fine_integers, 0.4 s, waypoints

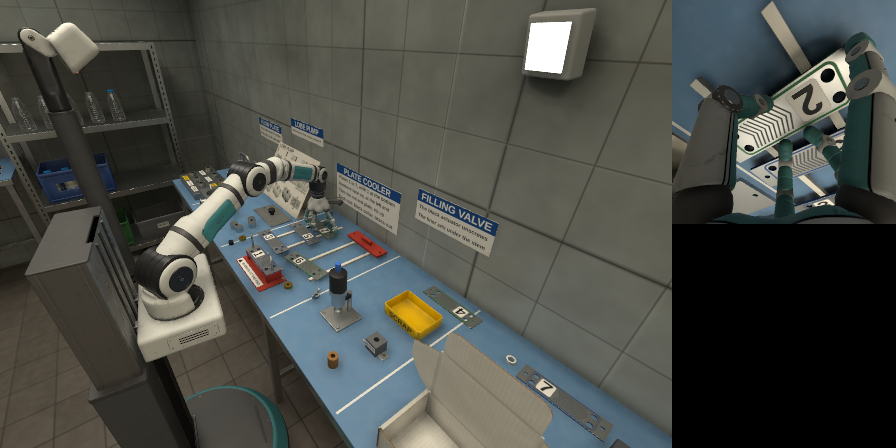R 668 380 26, 1 0 -100, -99 -13 -1, 50, tips 0 -32 146, 92 -30 144, 18 28 146, -18 28 146, -100 -33 140. Base. Camera 153 -788 786, 39 77 -51, 89 -46 0
66836,38037,2593,-23562,20728,-158,4966,0,-3222,14565,9231,-3005,14384,1775,2797,14578,-1787,2791,14590,-10035,-3281,13965,0,0,0

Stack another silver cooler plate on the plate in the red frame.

66785,38035,3645,-23458,20900,-79,3510,0,-2321,14213,8955,-2908,14474,1515,2096,14324,-1529,2081,14333,-10017,-3270,14011,-32,-74,-1
